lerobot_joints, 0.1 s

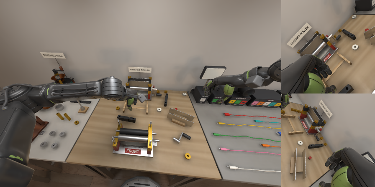R joints 104 77 -88 112 95 -66 7, 455 -307 234, 0 0 -100, 87 50 0, 39, tips 15 20 125, 21 74 125, 4 74 125, -13 75 122, -28 77 109. L joints 87 40 -85 123 55 -79 69, 449 77 146, 0 0 -100, -96 28 0, 27, tips 15 -26 124, 21 -68 125, 4 -68 125, -13 -69 122, -28 -71 110. Torso joints 436. Base. Camera 106 5 551, 74 6 -67, 8 -100 0
{"right_j1.pos": 104.3, "right_j2.pos": 76.9, "right_j3.pos": -87.9, "right_j4.pos": 111.9, "right_j5.pos": 95.1, "right_j6.pos": -66.5, "right_j7.pos": 6.6, "right_grip.pos": 41, "right_thumb_x.pos": 15.1, "right_thumb_y.pos": 19.8, "right_thumb_z.pos": 124.6, "right_index_x.pos": 20.9, "right_index_y.pos": 74.2, "right_index_z.pos": 125.4, "right_middle_x.pos": 3.9, "right_middle_y.pos": 73.9, "right_middle_z.pos": 125.2, "right_ring_x.pos": -12.7, "right_ring_y.pos": 74.5, "right_ring_z.pos": 122.0, "right_little_x.pos": -27.5, "right_little_y.pos": 76.7, "right_little_z.pos": 108.9, "left_j1.pos": 86.7, "left_j2.pos": 40.3, "left_j3.pos": -84.8, "left_j4.pos": 123.5, "left_j5.pos": 55.1, "left_j6.pos": -79.4, "left_j7.pos": 68.8, "left_grip.pos": 28, "left_thumb_x.pos": 15.2, "left_thumb_y.pos": -26.3, "left_thumb_z.pos": 124.3, "left_index_x.pos": 20.7, "left_index_y.pos": -67.8, "left_index_z.pos": 125.2, "left_middle_x.pos": 4.3, "left_middle_y.pos": -68.1, "left_middle_z.pos": 125.5, "left_ring_x.pos": -12.6, "left_ring_y.pos": -68.7, "left_ring_z.pos": 121.8, "left_little_x.pos": -28.0, "left_little_y.pos": -70.7, "left_little_z.pos": 109.7, "t1.pos": 435.9, "forward.pos": 0.0, "left.pos": 0.0, "turn_left.pos": 0.0}

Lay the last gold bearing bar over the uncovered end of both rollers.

{"right_j1.pos": 104.3, "right_j2.pos": 76.9, "right_j3.pos": -87.9, "right_j4.pos": 111.9, "right_j5.pos": 95.1, "right_j6.pos": -66.5, "right_j7.pos": 6.5, "right_grip.pos": 41, "right_thumb_x.pos": 15.5, "right_thumb_y.pos": 19.6, "right_thumb_z.pos": 124.6, "right_index_x.pos": 20.6, "right_index_y.pos": 74.0, "right_index_z.pos": 125.3, "right_middle_x.pos": 3.9, "right_middle_y.pos": 73.9, "right_middle_z.pos": 125.2, "right_ring_x.pos": -12.7, "right_ring_y.pos": 74.4, "right_ring_z.pos": 122.0, "right_little_x.pos": -27.8, "right_little_y.pos": 76.5, "right_little_z.pos": 109.7, "left_j1.pos": 85.7, "left_j2.pos": 39.7, "left_j3.pos": -85.5, "left_j4.pos": 119.8, "left_j5.pos": 52.4, "left_j6.pos": -82.6, "left_j7.pos": 73.7, "left_grip.pos": 28, "left_thumb_x.pos": 14.5, "left_thumb_y.pos": -25.8, "left_thumb_z.pos": 124.3, "left_index_x.pos": 20.7, "left_index_y.pos": -68.0, "left_index_z.pos": 125.3, "left_middle_x.pos": 4.3, "left_middle_y.pos": -68.3, "left_middle_z.pos": 125.5, "left_ring_x.pos": -12.6, "left_ring_y.pos": -68.7, "left_ring_z.pos": 121.9, "left_little_x.pos": -28.0, "left_little_y.pos": -70.5, "left_little_z.pos": 109.7, "t1.pos": 435.9, "forward.pos": 0.0, "left.pos": 0.0, "turn_left.pos": 0.0}
